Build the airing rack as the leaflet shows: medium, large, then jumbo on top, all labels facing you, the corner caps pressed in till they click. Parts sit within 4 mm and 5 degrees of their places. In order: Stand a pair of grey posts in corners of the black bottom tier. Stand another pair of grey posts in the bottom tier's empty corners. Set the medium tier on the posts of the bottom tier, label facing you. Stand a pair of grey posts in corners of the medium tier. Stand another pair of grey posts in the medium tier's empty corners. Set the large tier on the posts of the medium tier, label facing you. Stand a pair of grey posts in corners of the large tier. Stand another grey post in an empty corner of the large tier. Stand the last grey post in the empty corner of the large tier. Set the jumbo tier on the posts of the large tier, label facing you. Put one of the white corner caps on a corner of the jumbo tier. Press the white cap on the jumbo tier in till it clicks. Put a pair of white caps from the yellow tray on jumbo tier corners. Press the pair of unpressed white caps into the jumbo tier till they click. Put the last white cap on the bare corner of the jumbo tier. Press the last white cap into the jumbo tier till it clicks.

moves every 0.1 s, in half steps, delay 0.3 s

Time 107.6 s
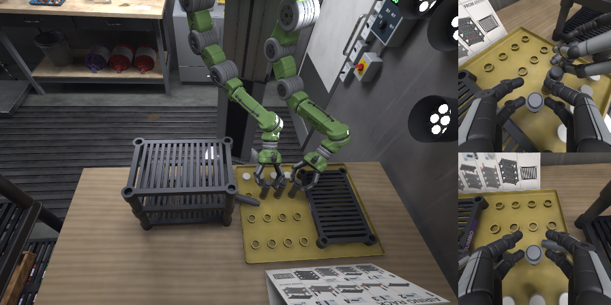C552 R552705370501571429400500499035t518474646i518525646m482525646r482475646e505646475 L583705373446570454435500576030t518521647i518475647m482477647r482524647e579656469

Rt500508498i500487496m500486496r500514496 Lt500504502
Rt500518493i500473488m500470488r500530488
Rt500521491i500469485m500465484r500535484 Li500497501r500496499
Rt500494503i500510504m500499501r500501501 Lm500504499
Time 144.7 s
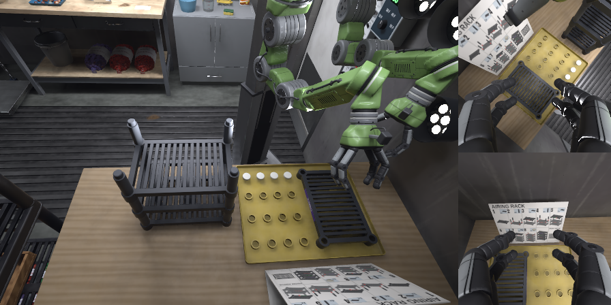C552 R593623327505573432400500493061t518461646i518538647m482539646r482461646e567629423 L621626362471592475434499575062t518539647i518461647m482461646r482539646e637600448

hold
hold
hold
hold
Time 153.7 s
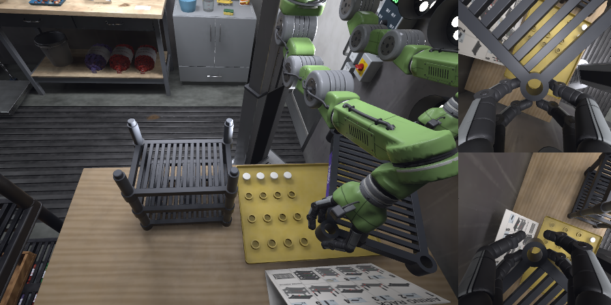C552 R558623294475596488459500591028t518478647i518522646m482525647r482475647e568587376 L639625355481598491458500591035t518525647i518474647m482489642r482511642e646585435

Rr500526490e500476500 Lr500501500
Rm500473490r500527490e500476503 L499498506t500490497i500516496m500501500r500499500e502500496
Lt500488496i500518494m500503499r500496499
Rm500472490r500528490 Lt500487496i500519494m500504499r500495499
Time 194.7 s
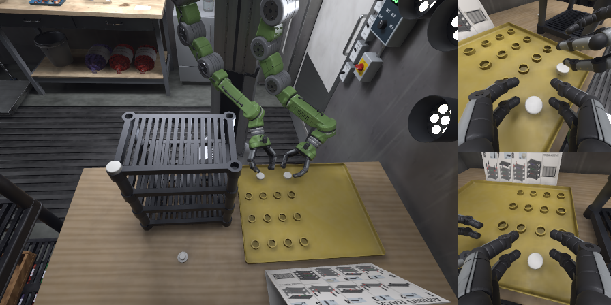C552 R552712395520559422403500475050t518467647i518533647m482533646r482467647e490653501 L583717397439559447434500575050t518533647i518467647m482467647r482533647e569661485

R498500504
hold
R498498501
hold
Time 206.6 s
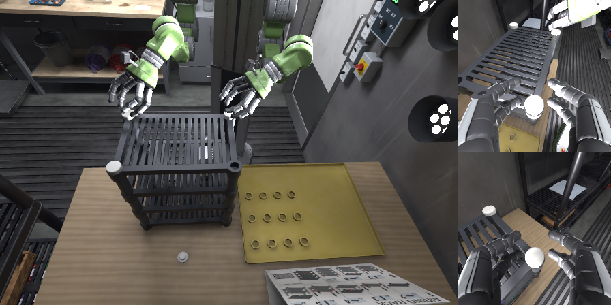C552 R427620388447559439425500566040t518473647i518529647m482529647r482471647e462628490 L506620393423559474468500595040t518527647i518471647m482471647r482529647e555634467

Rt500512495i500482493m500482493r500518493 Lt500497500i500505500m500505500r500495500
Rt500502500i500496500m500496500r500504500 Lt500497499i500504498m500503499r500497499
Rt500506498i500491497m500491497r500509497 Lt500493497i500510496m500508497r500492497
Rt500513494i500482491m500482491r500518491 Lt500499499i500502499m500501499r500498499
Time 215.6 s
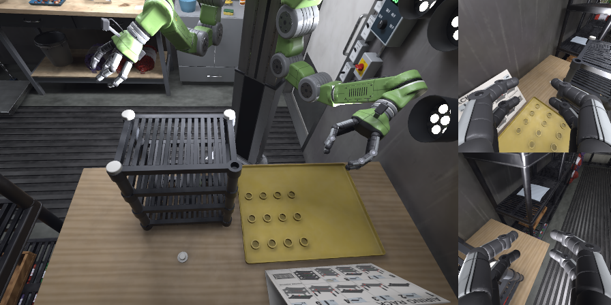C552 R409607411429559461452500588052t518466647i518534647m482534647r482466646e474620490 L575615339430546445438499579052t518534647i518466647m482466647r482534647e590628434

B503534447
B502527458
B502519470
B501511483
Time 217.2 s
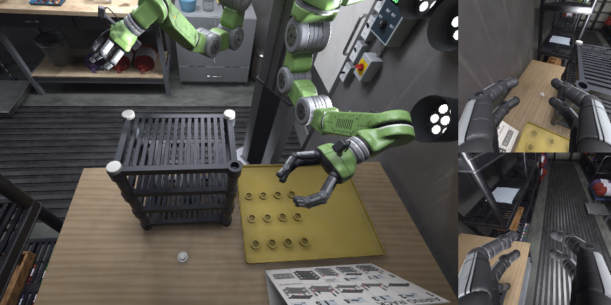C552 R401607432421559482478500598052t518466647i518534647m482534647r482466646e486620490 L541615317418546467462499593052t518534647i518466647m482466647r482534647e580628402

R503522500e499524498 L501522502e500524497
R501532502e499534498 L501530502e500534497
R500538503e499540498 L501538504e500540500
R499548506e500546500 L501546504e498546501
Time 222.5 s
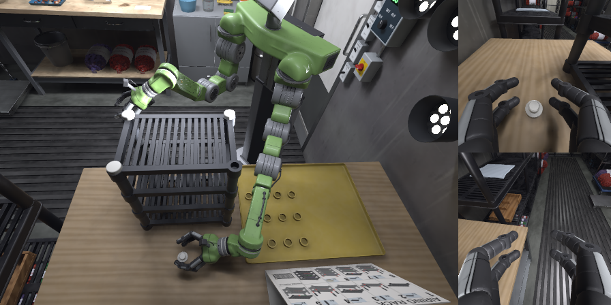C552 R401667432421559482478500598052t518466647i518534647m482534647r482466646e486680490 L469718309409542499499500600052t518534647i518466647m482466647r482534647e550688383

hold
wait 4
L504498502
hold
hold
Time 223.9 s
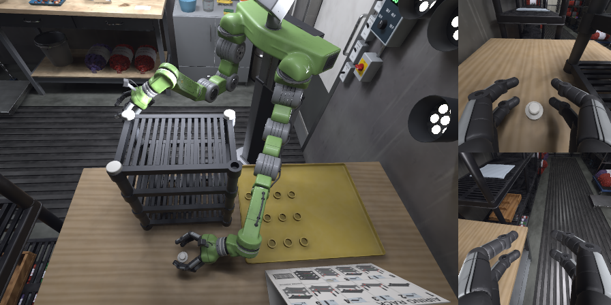C552 R401667432421559482478500598052t518466647i518534647m482534647r482466646e486680490 L468718308409542499499500600052t518534647i518466647m482466647r482534647e549688383

L500538503t500497500i500503500m500503500r500497500
L501532504t500491500i500508500m500508500r500491500
L500518503t500494500i500505500m500505500r500495500
L500506503t500491498i500512498m500512498r500487497
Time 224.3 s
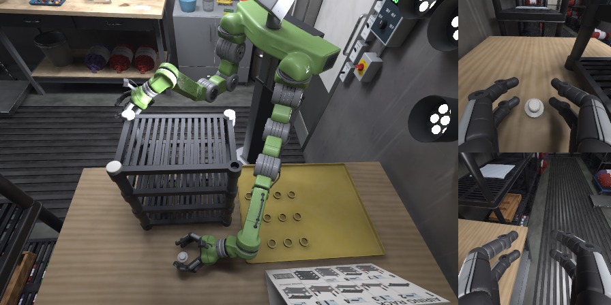C552 R401667432421559482478500598052t518466647i518534647m482534647r482466646e486680490 L468723308409542499499500600052t518534647i518466647m482466647r482534647e549689382

L501500504t500497500i500502500m500502500r500497500
Lt500496500i500504500m500504500r500496500
Lt500494499i500508498m500510498r500490498
Lt500484494i500524491m500525491r500475490
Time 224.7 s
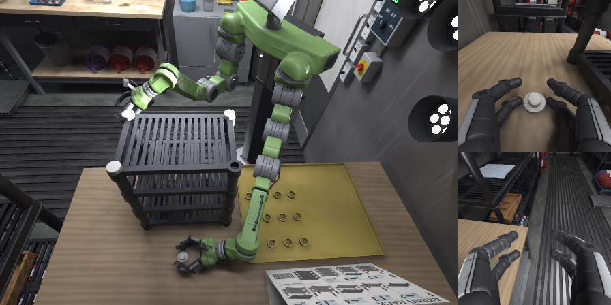C552 R401667432421559482478500598052t518466647i518534647m482534647r482466646e486680490 L468728308409542499499500600037t518526647i518473646m482473646r482526646e549690382

Lt500478490i500531485m500534484r500466484
L501496502t500489495i500517493m500526490r500474490
L502486503t500513506i500483508m500502501r500499501
L507470502t500514506m500503501
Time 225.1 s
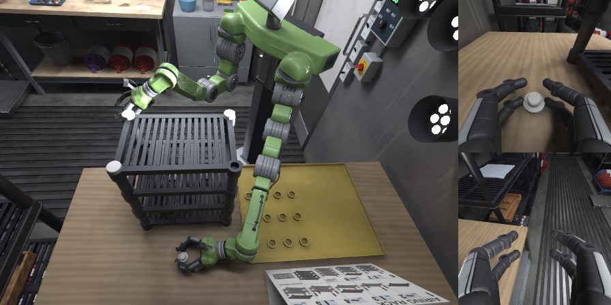C552 R401667432421559482478500598052t518466647i518534647m482534647r482466646e486680490 L468728308409542499499500600017t518517645i518484644m482475646r482523646e549690382

L521448502
L537432500m500505500
L560432498r500496499
L579438496i500499500m500506499r500495499
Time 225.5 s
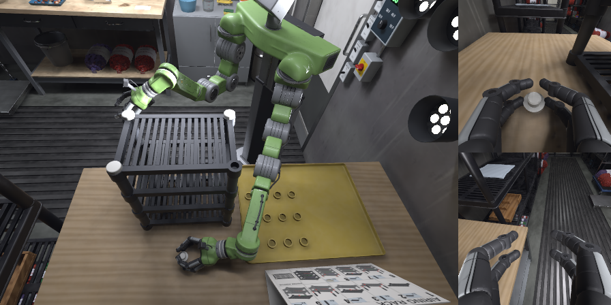C552 R401667432421559482478500598052t518466647i518534647m482534647r482466646e486680490 L468726308409542499499500600017t518518646i518485645m482475647r482525647e549690382

L592442497501500502500r500494499
L594444500501498502500
L592444504501496502500m500507498r500493499
L589442507498494501500
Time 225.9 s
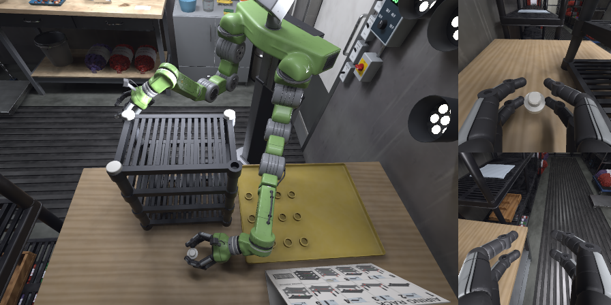C552 R401667432421559482478500598052t518466647i518534647m482534647r482466646e486680490 L480712307410543498498500600027t518522647i518479647m482476648r482525647e555689384

L590438508500492503500r500492498
L590438511500492503500m500508498e540498510
L588438515500492503500r500491498e537502513
L586438519501490504500m500508497r500491497e537500517
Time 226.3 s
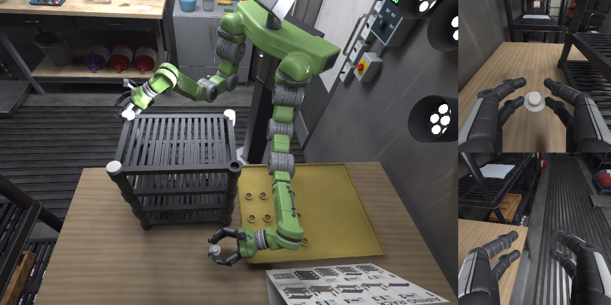C552 R401667432421559482478500598052t518466647i518534647m482534647r482466646e486680490 L500700307409542495494500600028t518522647i518478647m482476648r482525648e565688387

L585436524500488507500m500509497r500490497
L583438528500488507500
L577444530499488506500r500490497
L567450528499488506500m500510497r500489497
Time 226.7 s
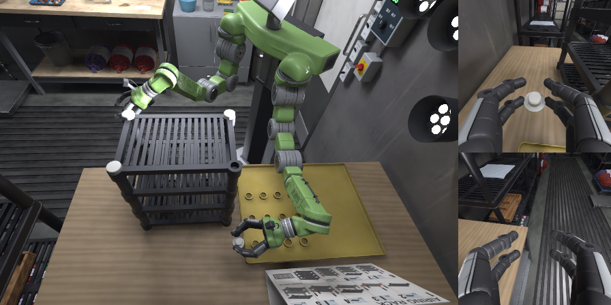C552 R401667432421559482478500598052t518466647i518534647m482534647r482466646e486680490 L519687310409540488487500599028t518522647i518478647m482476647r482525648e573689390

L548462522499492506500
L528476514500496503500m500511497r500489497
L513488508r500488497
Lm500511496r500488496
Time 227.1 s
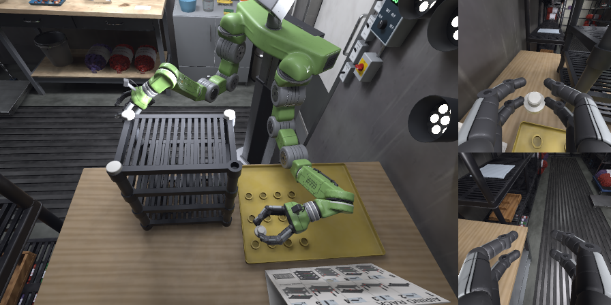C552 R401667432421559482478500598052t518466647i518534647m482534647r482466646e486680490 L535676315409536478477500597028t518522647i518478647m482476647r482524647e580688397

Lm500512496
Lr500487496
Lm500513496
Lr500487496
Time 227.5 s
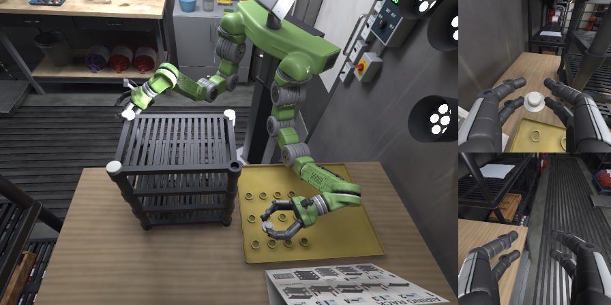C552 R401667432421559482478500598052t518466647i518534647m482534647r482466646e486680490 L539673317409535477475500597028t518522647i518478647m482476647r482524647e581688398

R501494502 L500494503r500486496
R501484502e499486498 L500484503m500514496e498486501
R500474503e500474500 L500474503e498474501
R501466504e500466500 L502464503m500515496e498464501
R501460504e500458500 L502458503r500485496e500458500
R501450504e499450498 L501448504r500485495e500452500
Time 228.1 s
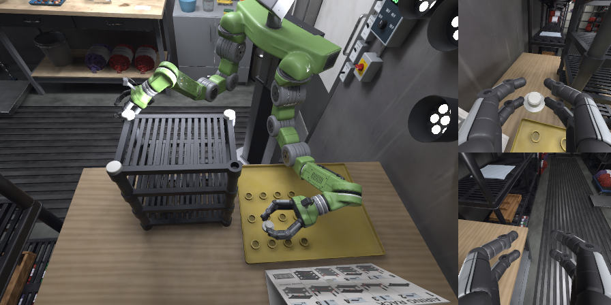C552 R401665432421559482478500598052t518466647i518534647m482534647r482466646e486679490 L539670317409535477475500597028t518522647i518478647m482476647r482524647e581687398

R501442504e498446497 L500440503m500516496e499448498
R500438503e496444495 L500438503r500484495e500446497
R501446502e498448497 L500446503e499450498
R502452503e500454500 L501452504m500517495r500484495e500456500
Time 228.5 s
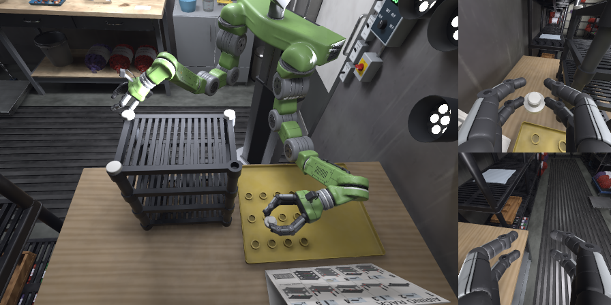C552 R401656432421559482478500598052t518466647i518534647m482534647r482466646e486670490 L539661317409535477475500597028t518522647i518478647m482476647r482524647e581678398

R502456503e500456500 L502454503e500458500
R501454504e499456498 L502454503r500483495e500456500
R501454504e499456498 L500454503m500518495e500456500
R500456503e499458498 L500456503m500518494e500458500
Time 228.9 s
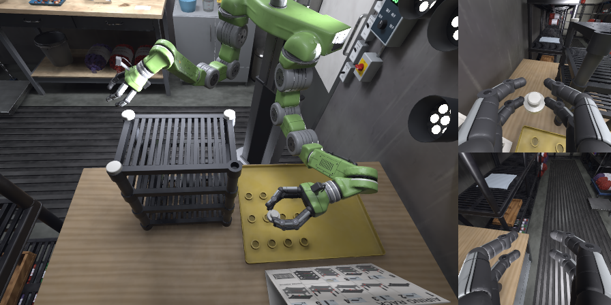C552 R401644432421559482478500598052t518466647i518534647m482534647r482466646e486659490 L539650317409535477475500597028t518522647i518478647m482476647r482524647e581667398

R500456503e499458498 L501456504r500482495e500458500
R501456504e499456498 L502454503m500518494e500458500
R501458504e500458500 L502456503r500481494e500458500
R501458504e500458500 L501456504m500519494e500460500
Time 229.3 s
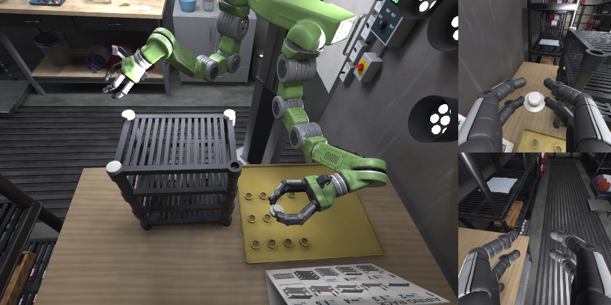C552 R401635432421559482478500598052t518466647i518534647m482534647r482466646e486650490 L539641317409535477475500597028t518522647i518478647m482476647r482524647e581657397

R502458503e499458498 L500456503e500460500
R502458503e499460498 L500456503e500460500
R500460503e499460498 L501458504m500519493r500480493e500460500
R500458503e499460498 L501460504m500520493e500460500
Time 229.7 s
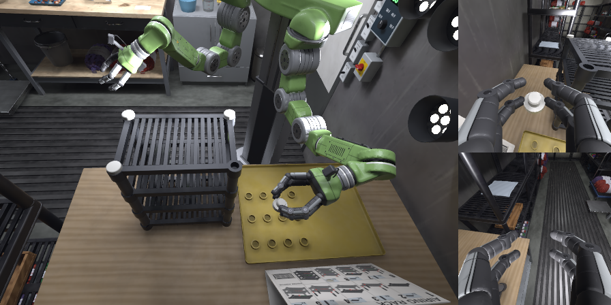C552 R401626432421559482478500598052t518466647i518534647m482534647r482466646e486641490 L539631317409535477475500597028t518522647i518478647m482476647r482524647e582648398

R501460504e499460498 L501458504e500460500
R501460504e500460500 L501458504e500462500
R501460504e499460498 L501460504r500479493e500462500
R501462504e499462498 L501462502e500462500
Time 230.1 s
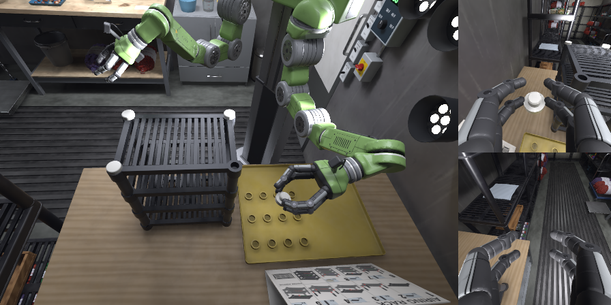C552 R401617432421559482478500598052t518466647i518534647m482534647r482466646e485632490 L539623317409535477475500597028t518522647i518478647m482477647r482524647e582640398

R502470503e500468500 L501468502m500521492r500479492e498466501
R502480503e501476502 L501478504r500478492e500476503
R500488503e500486500 L501488504e498488501
hold
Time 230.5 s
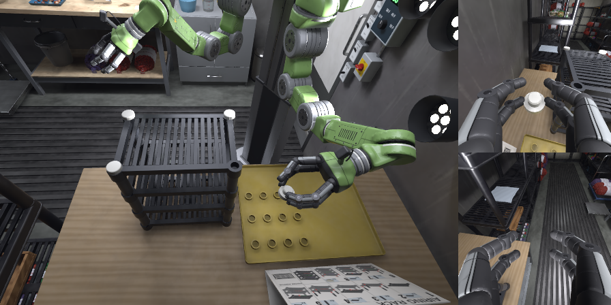C552 R401609432421559482478500598052t518466647i518534647m482534647r482466646e486624490 L539615317409535477475500597028t518522647i518478647m482477647r482524647e582631398

R501498504
Lm500522492r500477492
Lr500477491
hold
R497494502502500499500 L500496507496502501500
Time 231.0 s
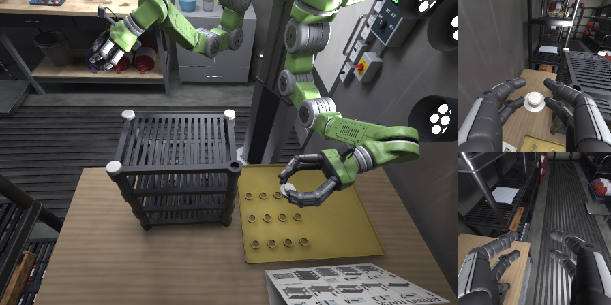C552 R401608432421559482478500598052t518466647i518534647m482534647r482466646e486621490 L539613317409535477475500597028t518522647i518478647m482477647r482524647e581628398

R492486499502500496500 L500494510490504500500r500476491
R486474491502500493500 L499492513481508501500m500523492
R482462479506498491500 L499490516471512501500m500523491
R488458464507496490500 L499490518467514502500
R499460451505494489500 L499490518464514502500
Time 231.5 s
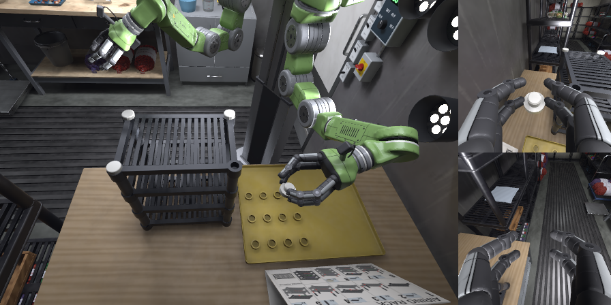C552 R400606431422560483478499598052t518466647i518534647m482534647r482466646e485619489 L539613317409534477476503597028t518522647i518478647m482477647r482523647e581628398

R515468442504492492500 L500490520464514502500
R525474437504490495500 L498490521464514502500m500524491r500475490
R534482435502488496500 L498490521462512503500
R540490436500488497500 L500492520462512503500
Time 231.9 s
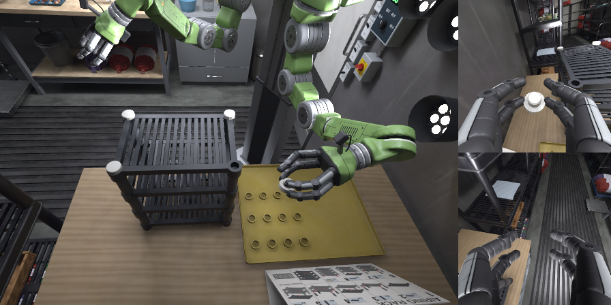C552 R398599423427566484476496597052t518466647i518534647m482534647r482466646e480606482 L538611320406528478485525596028t518522647i518478647m482477647r482523647e582631400

R544496438500490500500 L500492520462512503500
R547500438500490500500 L498490521461512501500r500474490
R548502440498488501500 L497494520462510503500m500525490
R549504442498488501500 L497494520462510503500
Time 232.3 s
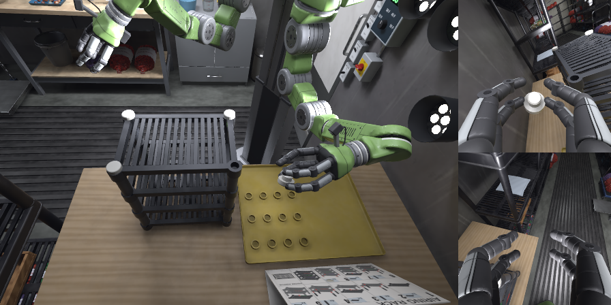C552 R405595409431570481468495595052t518466647i518534647m482534647r482466646e481598474 L538609324404521480493551586028t518522647i518478647m482477647r482523647e582635402

R551502445498488501500 L497494520462508503500
R554500445498488501500 L499494518462508503500
R557498449498486501500 L497494517462508503500r500473489
R559496449497486502500 L496494518461508504500m500526490
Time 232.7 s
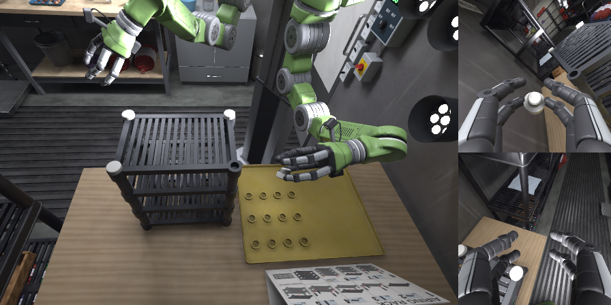C552 R415596395432569476461494592052t518466647i518534647m482534647r482466646e485596468 L537608328403514482498573568028t518522647i518478647m482477647r482523647e582638404

R559494452497486502500 L496496518462508506500
R560492453497484502500 L496496518462506506500
R562488457498482501500 L495496516461504504500
R565486460498482501500 L495494516461504504500m500526489r500472489
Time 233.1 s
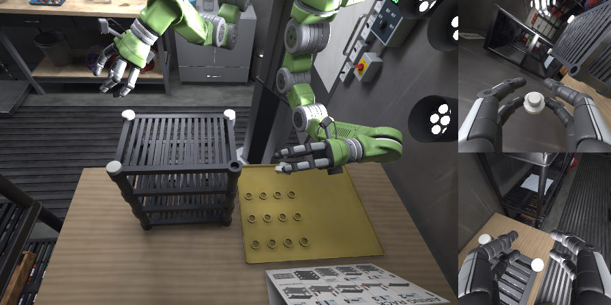C552 R427596382434568469453495588052t518466647i518534647m482534647r482466646e491595463 L536607331401507485500589545028t518522647i518478647m482477647r482523647e581641405

R564482463497482502500 L496496515462504506500m500527489
R567484466497482502500 L496496515462504506500
R570480466497480500500 L493496515462502506500r500472488
R569478469497478500500 L493496515462502506500
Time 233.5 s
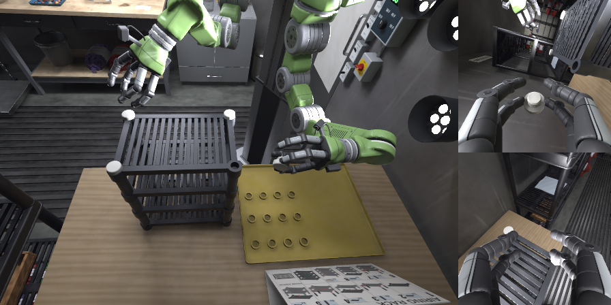C552 R440594372437567460443495582052t518466647i518534647m482534647r482466646e496593460 L535606333401500487498598518028t518522647i518478647m482477647r482523647e581644407

R569476472496478501500 L493498515460502507500r500471488
R570476474496480501500 L493498515460500507500
R568474478496480501500 L492496513460500507500m500528489
R569472479497478500500 L492496513462500506500
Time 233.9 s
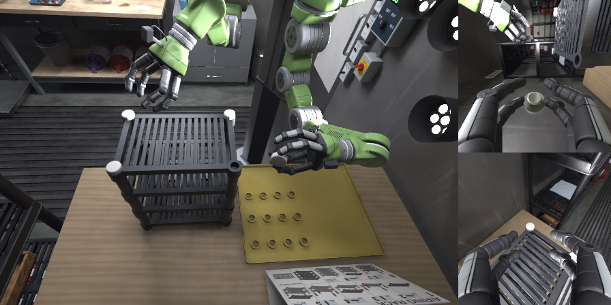C552 R455590363443566451431495573052t518466647i518534647m482534647r482466646e502592458 L534606336401493490494599490028t518522647i518478647m482477647r482523647e580647409

R570470481497478500500 L492496513463498507500m500528488
R571470482497478502500 L491496512462496508500
R571470485496476501500 L491496512462496508500r500470488
R571470485497476500500 L491496512462496508500
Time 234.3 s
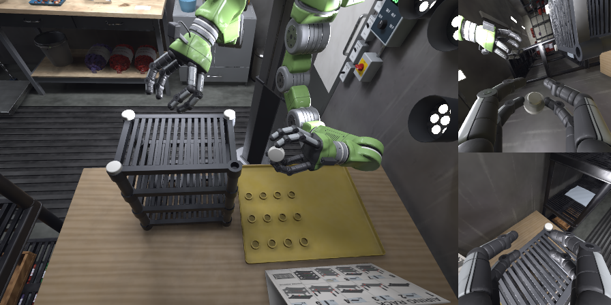C552 R470585357451564441421497561052t518466647i518534647m482534647r482466646e507590457 L532605338401486493490592462028t518522647i518478647m482477647r482523647e579649410

R571470485497476500500 L489496513462496508500m500529488r500470487
R571472485497476500500 L490496510462496508500
R574476486494476499500 L490496510462494508500
R574478486494476499500 L490494510462492508500
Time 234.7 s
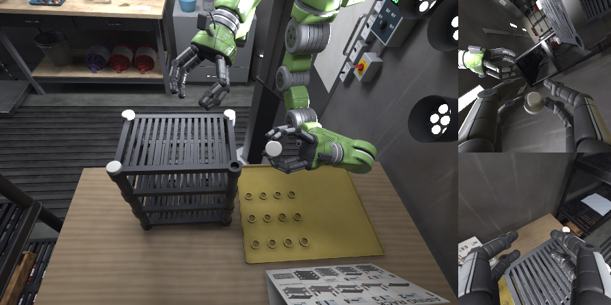C552 R486579352462563432412497547052t518466647i518534647m482534647r482466646e512587456 L530605340402479495486577437028t518522647i518478647m482477647r482523647e578652411

R574484486497476500500 L488494511464492509500r500469487
R574488486497474500500 L488494511464492509500
R571502485496474498500 L489494508463492510500m500530487
R565512487496476498500 L489496508463492510500
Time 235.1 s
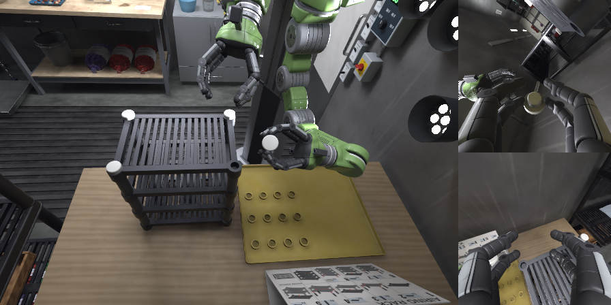C552 R502574348474561425405498531052t518466647i518534647m482534647r482466646e516584456 L528604341404472498486555417028t518522647i518478647m482477647r482523647e576654412

R552526489497478500500 L487494509464490512500
R538536494497482500500 L487492509464488512500
R522536499499488498500 L487494509467490509500r500468486
R510528503 L490494510473492507500
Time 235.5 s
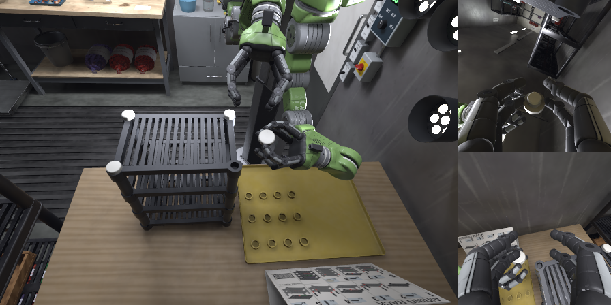C552 R517574344489560421401499514052t518466647i518534647m482534647r482466646e520584455 L525603343406465501488529405028t518522647i518478647m482477647r482523647e575655413

R502518503 L495494506482494506500m500531487
R501512504500498500500 L496496505488496504500
R501506504
R501502504 L501498504
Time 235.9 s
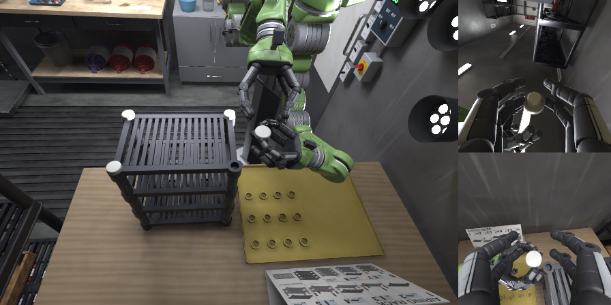C552 R523581342496559419400500505052t518466647i518534647m482534647r482466646e520590455 L523602344409459503494505400028t518522647i518478647m482477647r482523647e574656414

Lm500531486r500467486
Rt500501500i500499500m500499500r500501500
Lm500532486
hold
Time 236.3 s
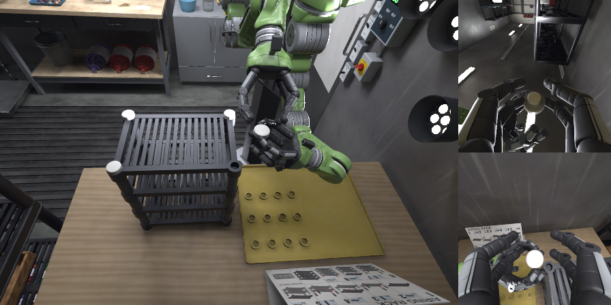C552 R523584342497559419400500504052t518466647i518534647m482534647r482466646e520592455 L522602344409458504496500400028t518522647i518478647m482477647r482523647e573656414

hold
R501508504 Lr500467485
R502520506
R502532506
R501536504t500503500i500497500m500497500r500503500 Lr500466485
R501528504t500509500i500491500m500492500r500508500 Lm500533485
R501516504t500503499i500496499m500496499r500504499
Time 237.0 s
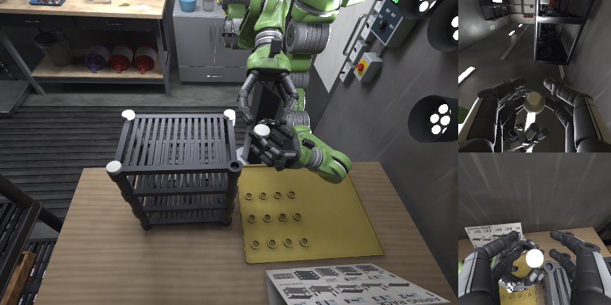C552 R523586342497559419400500504051t518467647i518533647m482533647r482467646e520594456 L522602344409458504496500400028t518522647i518478647m482477647r482523647e573656414

Rt500513496i500482495m500482495r500518495
Rt500504500i500496500m500497500r500503500
Ri500497501m500501501r500499501
Rt500500501i500499501m500496500r500504500
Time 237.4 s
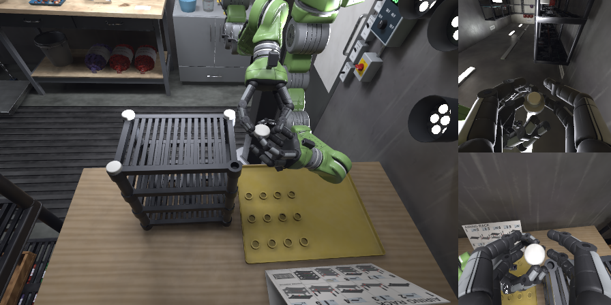C552 R523592342497559419400500504039t518473647i518528647m482528646r482472646e520599457 L522602344409458504496500400028t518522647i518478647m482477647r482523647e573656414

Rt500512495i500482493m500479493r500520493 Lm500534485
Rt500521491i500469485m500467486r500533486 Lr500465484
Rt500516493i500477489m500471488r500529488 Lt500503500i500497500m500531486r500468485
Rt500490505i500516506m500499501r500502501 Lt500508500i500491500m500526488r500474488
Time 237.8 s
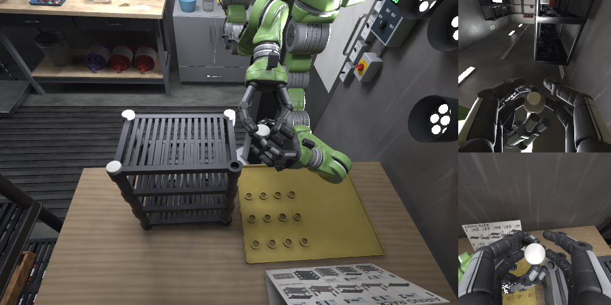C552 R523592343497559419400500504027t518478646i518520646m482525646r482475646e520599457 L522602344409458504496500400028t518522647i518478647m482477647r482523647e573656414

Lt500513500i500486500m500519490r500480490
Rr500502501 Lt500514500i500486500m500513492r500486492
Rm500497500r500504500 Li500490500m500510494r500488494
Rm500497500r500505500 Lm500508496r500491495
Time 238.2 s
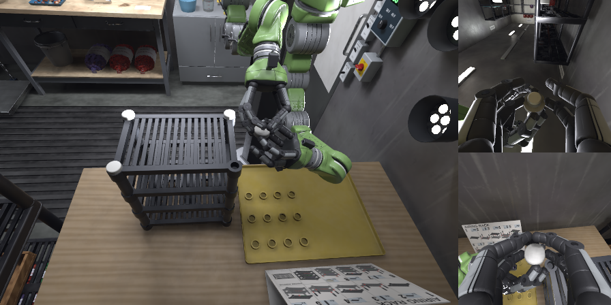C552 R523592342497559419400500504007t518486644i518509642m482524646r482476646e520599457 L522602344409458504496500400038t518527647i518473647m482477646r482523646e573656414

Ri500501501m500497500r500507500 Lm500505498r500493497
Rr500507499 Lm500502499r500495498
Rr500508499 Lm500499500r500498499
R500498503498500501500m500497499r500509498 Lm500496501r500500499
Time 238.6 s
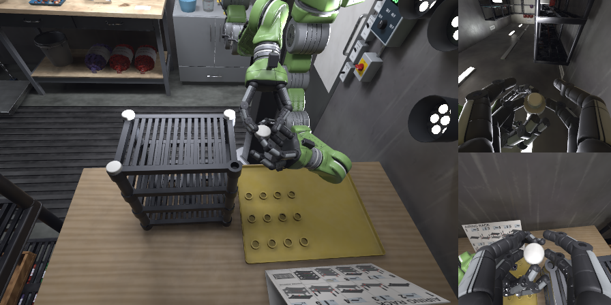C552 R523592343497559420400500504027t518478647i518522646m482523647r482474648e520599457 L522602344409458504496500400061t518539647i518462647m482477643r482525644e573656414

Rm500496499 Lm500494502r500503501
Rr500509497 Lm500490502r500504501
Lm500489502r500506502
Rm500494498r500509497 Lr500508502
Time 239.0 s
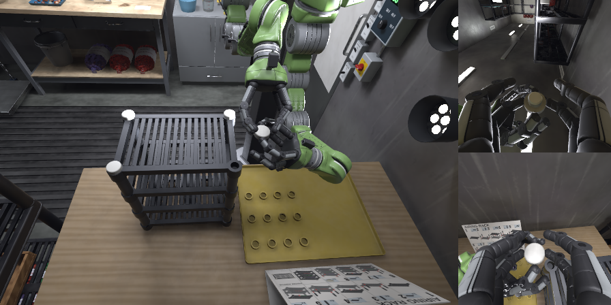C552 R523592342497559419400500504028t518478647i518522647m482524647r482476648e520599457 L522602344409458504496500400061t518539647i518461647m482474644r482527644e573656413

Rm500493498 Lm500494501r500509502
Rm500492498r500508497
Rm500491498 Lr500504500
Rm500490497
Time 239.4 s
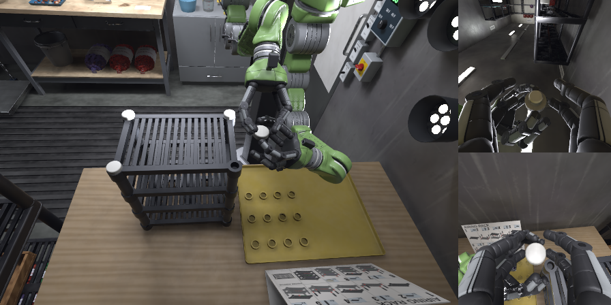C552 R523592342497559419400500504028t518478647i518522647m482526648r482477647e520599457 L522602344409458504496500400061t518539647i518461647m482463646r482534646e573656414

Rm500489497
hold
Rm500489497
Rm500488497 L502498503
